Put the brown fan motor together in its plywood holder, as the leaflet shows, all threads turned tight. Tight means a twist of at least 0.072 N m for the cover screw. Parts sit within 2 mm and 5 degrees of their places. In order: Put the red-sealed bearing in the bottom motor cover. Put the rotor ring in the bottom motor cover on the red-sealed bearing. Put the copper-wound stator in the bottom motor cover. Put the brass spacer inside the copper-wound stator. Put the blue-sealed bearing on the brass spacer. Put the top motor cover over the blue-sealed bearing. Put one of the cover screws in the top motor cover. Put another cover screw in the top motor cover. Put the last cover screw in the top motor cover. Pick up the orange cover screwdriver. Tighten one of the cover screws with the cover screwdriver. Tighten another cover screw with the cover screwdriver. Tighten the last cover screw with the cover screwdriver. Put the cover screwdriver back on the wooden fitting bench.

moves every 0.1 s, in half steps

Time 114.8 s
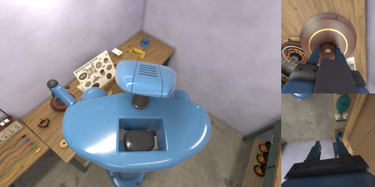C556 R515809424522590538413500550050e564785360 L362806427500600500464500593050e423771381

hold
hold
B500498504
B501493511
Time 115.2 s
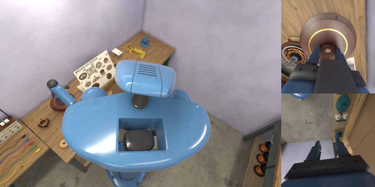C556 R515809424521590538413500549050e564785360 L362806427500600500464500593050e423771381

B503488518
B505483525
B506477533
B507472541
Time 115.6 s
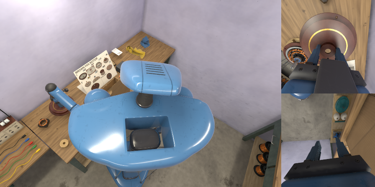C556 R515809426519590539410500543050e569785366 L362806417500600500457500590050e427771376

B508469547
B510465553
B511461559
B512458564
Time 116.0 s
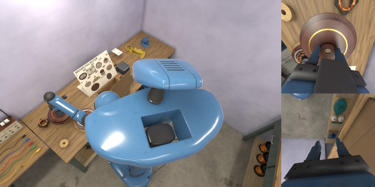C556 R515808430512590542404500528050e578785380 L366806396500600500443500582050e436771366

B514455568
B515452572
B515450576
B516448579
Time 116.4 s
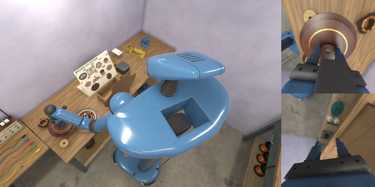C556 R515809435503590543400500506050e587785400 L376806370500600500426500567050e451771356

B516447580
B516446582
B517446582
B517446582
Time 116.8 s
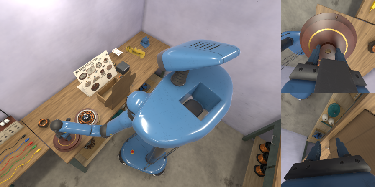C556 R513808441492590543402500481050e591785425 L395806344500600500412500547050e471771349

B517447581
B516448580
B516449577
B514452573
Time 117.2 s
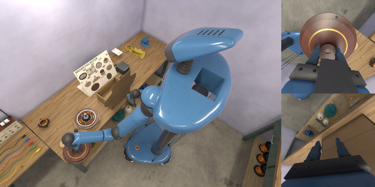C556 R509809447482590539409500458050e589785450 L418806323500600500403500524050e491771347

B514454570
B513457566
B512460561
B510464555
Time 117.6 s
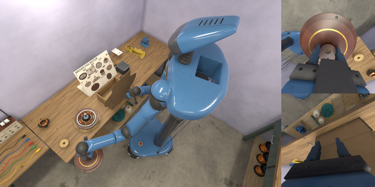C556 R505809450474590535420500440050e583785470 L441806311500600500400500504050e507771348

B509467549
B507471543
B506476536
B505481529
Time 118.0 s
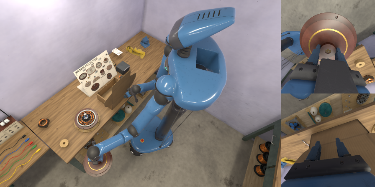C556 R502809452470590531429500430050e576785482 L457806306500600500400500490050e518771352

B504486521
B502491514
hold
hold
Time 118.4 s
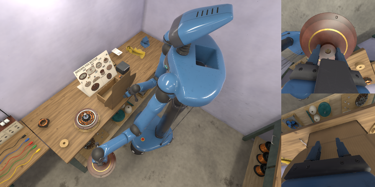C556 R501809453468590529432500427050e574785486 L463806304500600500401500486050e522771353

hold
hold
hold
hold
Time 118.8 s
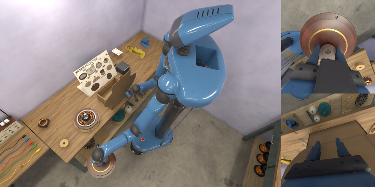C556 R501809452468590530432500427050e574785486 L463806304500600500401500486050e522771353

L487490514
L473486527497502504500
L460482539497504506500
L450478550497504506500
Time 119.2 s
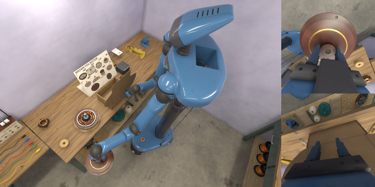C556 R501809452468590530432500427050e574785486 L458804309498600499401498487050e520771355

L438472560497504506500
L432472571497504506500
L430472579499504506500
L430474583499506506500
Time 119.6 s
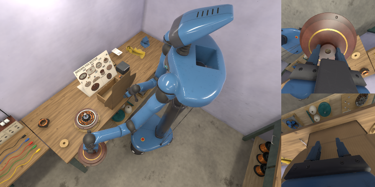C556 R501809452468590530432500427050e574785486 L443799324494600497401494490050e513768360

L435476586499506506500
L441480589501506504500
L444482593501506504500
L449486598502504502500
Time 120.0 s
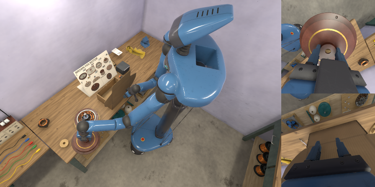C556 R501809452468590530432500427050e574785486 L429795343491600497401491495050e506766367

L455490599502504500500
L459492600502506498500
L464494603503506496500
L472500605503506496500
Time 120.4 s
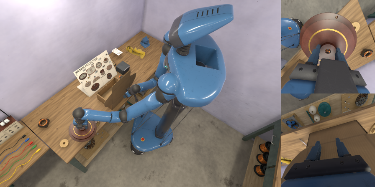C556 R501809452468590530432500427050e574785486 L419795366493600499400493498050e499762376

L480504608501506496500
L486506607501506494500
L490506598501504494500
L494508586501504494500
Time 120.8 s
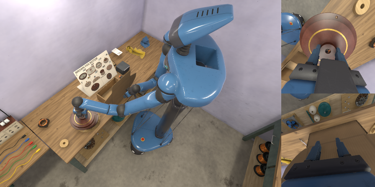C556 R501809452468590530432500427050e574785486 L415797389497600500400497502050e495758386

L498506567501504494500
L499504547
L500500524
L501496506500500500500
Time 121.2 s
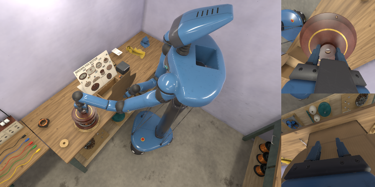C556 R501809453468590529432500427050e574785486 L415799400500600500400500503050e493756391

hold
hold
hold
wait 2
L502520500
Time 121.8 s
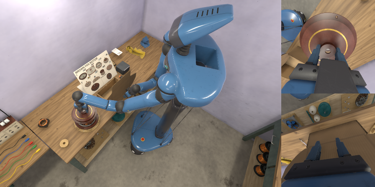C556 R501809452468590529432500427050e574785486 L415799400500600500400500503050e493756391

L502546498
L502562498
L500562498
L502564500
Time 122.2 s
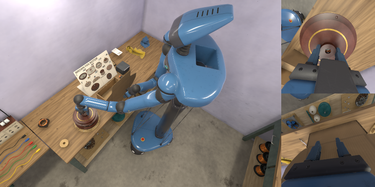C556 R501809452468590529432500427050e574785486 L415812399500600500400500503050e494757391

L502558500
L502540500
L502522500
L502516500
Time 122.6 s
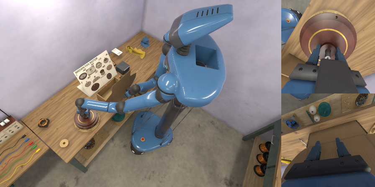C556 R501809452468590529432500427050e574785486 L415822399500600500400500503050e494757391

L502514500
L502508500
hold
hold
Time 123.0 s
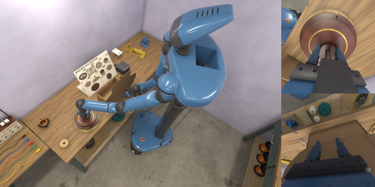C556 R501809452468590529432500427050e574785486 L415825399500600500400500503050e494757391

hold
hold
hold
L502496502
hold
hold
L502498502500502500517
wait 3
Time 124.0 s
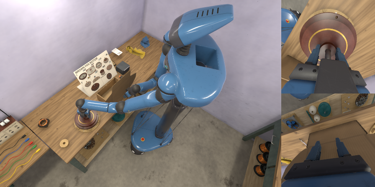C556 R501809452468590529432500427050e574785486 L415825399500600500400500504060e494757391

hold
hold
hold
hold
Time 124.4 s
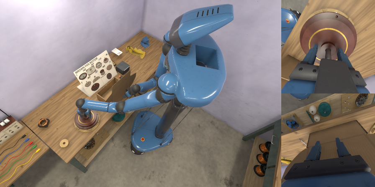C556 R501809453468590529432500427050e574785486 L415825400500600500400500504067e494757391

hold
hold
L500500498
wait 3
L500474500
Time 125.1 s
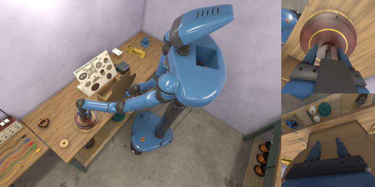C556 R501809452468590529432500427050e574785486 L415825399500600500400500504067e494757391

L500446500
L502428500
L505422497
L521428486
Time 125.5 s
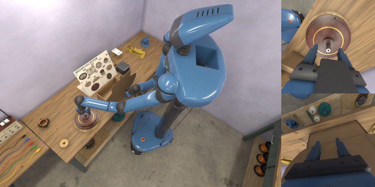C556 R501809452468590529432500427050e574785486 L415811399499600500400499504067e495758391

L538440472
L547458466
L545470468
L528486481
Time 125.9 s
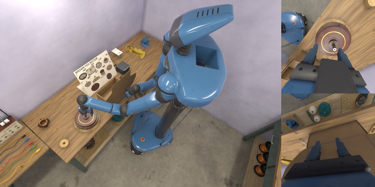C556 R501809452468590529432500427050e574785486 L424800393499600500400499504067e501764388

hold
hold
L498500500
hold
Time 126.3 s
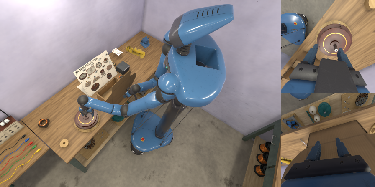C556 R501809453468590529432500427050e574785486 L425800392500600500400500504067e502764388

hold
B498498503
B494493513
B488485525
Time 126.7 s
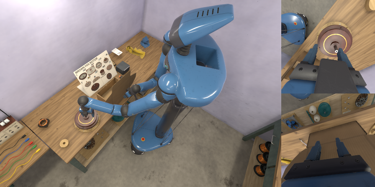C556 R501809452468590529433500426050e574785487 L426800390500600500400500502067e504764387

B482476537
B478469547
B474464556
B472461561
